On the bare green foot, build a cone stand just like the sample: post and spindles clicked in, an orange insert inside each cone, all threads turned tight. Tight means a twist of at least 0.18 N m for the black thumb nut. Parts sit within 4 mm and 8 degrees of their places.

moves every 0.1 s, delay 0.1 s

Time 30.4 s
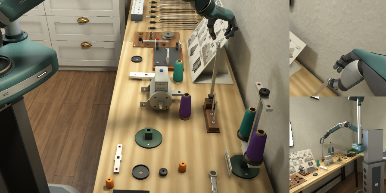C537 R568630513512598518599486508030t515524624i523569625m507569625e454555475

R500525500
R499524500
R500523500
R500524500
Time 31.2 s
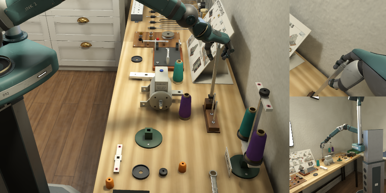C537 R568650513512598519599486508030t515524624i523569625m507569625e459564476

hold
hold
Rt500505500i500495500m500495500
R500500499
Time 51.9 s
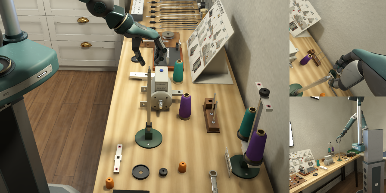C537 R505627469514599493597488520028t515525625i524569625m506569625e405519458

Rt500499500i500502501m500499500
Rt500491501i499511502m499492496
Rt500478502i496524502m499479478
Rt500468499i494531498m499478463
Rt501471497i493525496m498487460
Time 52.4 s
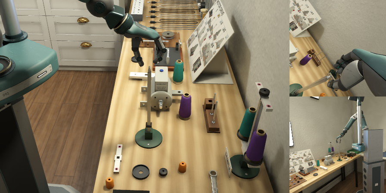C537 R505627469514599493597488520043t515511627i522586628m507553611e405519458

Rm500494473
Rt500492498i498506498m501500489
Ri499501499m501499494
hold
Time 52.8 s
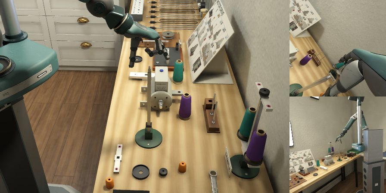C537 R505627469514599493597488520072t515488623i517605624m505544578e405519458

R499495505500499498500t500511501i499484501
R496486515501497495500i499482502
R493486528503495491500t500514501i499483501
R490497541504492488500t500512500i500486500
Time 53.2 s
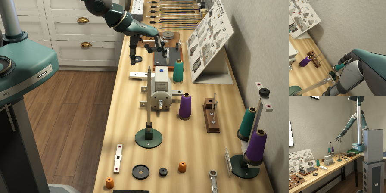C537 R504624473519598494596482523054t515498624i515590625m506544574e401518458

R490508549505491488500t500512500i500488500
R490516552506490490500t500512500i500488500
R490521552506490492500t500511500i500490500
R491524551506490495500t500510500i500495500
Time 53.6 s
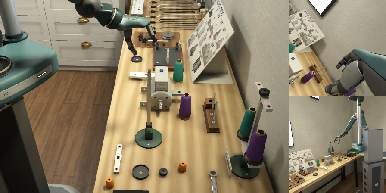C537 R500627493535594505588466533032t515512625i515575625m506544574e406519463

R492527549505491498500t500509500i500496500
R493530548505492499500t500499500i500497500
R493533546505493500500t500500499i500495499m500500498
R494536544505493501500t500501500i500499500m501500500
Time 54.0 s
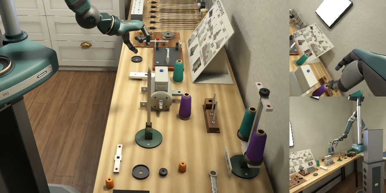C537 R497639513537592516582460541022t515519625i515569625m506543574e419525473

R495538542504494502500t500505500i500498500m500500499
R495540540504494502500i500501500m500500501
R495540539504495502500i500498500
R494539539504495502500t500502500i500501500
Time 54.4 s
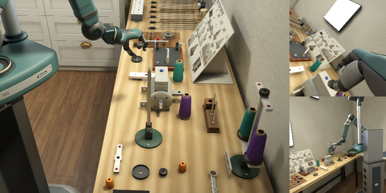C537 R495655530532592524580460545018t515523624i516568625m506543574e432537486

R494539539504495503500
R495538540503495503500
R495537540503495503500
R494537540504496503500
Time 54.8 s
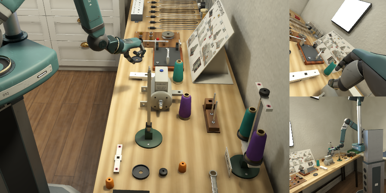C537 R492673549526592531578461550017t515524624i516569625m506543574e439552500

R494539538504496502500
R494540536505496500500
R495539529506497500500
R496534520505499500500
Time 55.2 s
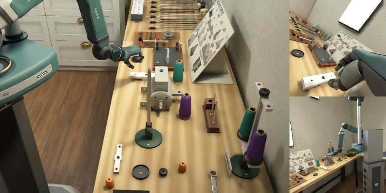C537 R489690564523590538576459551017t515524624i516569625m506543574e442570511

R498523510503500500500
R499510503502500500500
R499502500
hold
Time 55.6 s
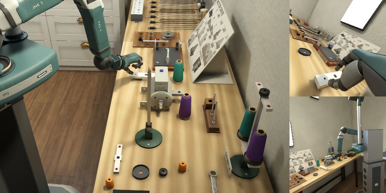C537 R489696567522588541576458550017t515524624i516569625m506543574e443577513

hold
R500509500
R500518500
R500520502
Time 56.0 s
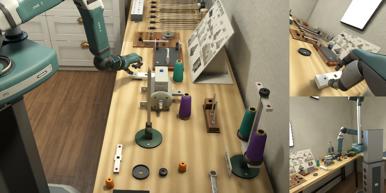C537 R489700567522588541576458550017t515524624i516569625m506543574e444580514

R500515505500499500500
R499508509500498499500
R498503511
R499500513500498500500
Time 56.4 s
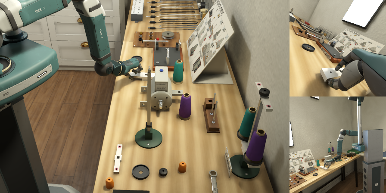C537 R488704570522588541575457551017t515524624i516569625m506543574e443585516

R499500514
R500500515500498500500
R501500514500498500500
R502499514
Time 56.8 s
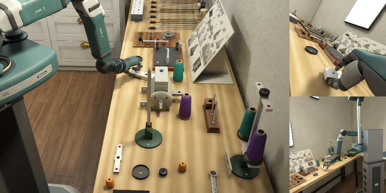C537 R488705576521588542573458553017t515524624i516569625m506543574e442586518

R503499513500499500500
R504499513500499500500
R504499512500499500500
R501495506
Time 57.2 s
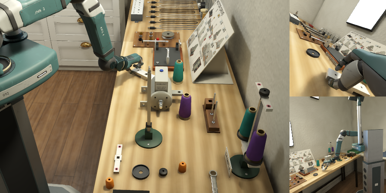C537 R490704582520588542572458555017t515524624i516569625m506543574e441588519

R497491499
R497487497
R500485498499500501500t500494500i500507500
R506480497497502505500t500491500i500509500
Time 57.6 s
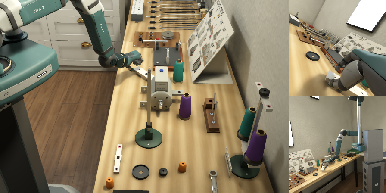C537 R489700582520588542572458555017t515524624i516569625m506543574e440583518

R514475493495505510500
R522478486494508512500
R528486480494509513500
R527498481492509514500
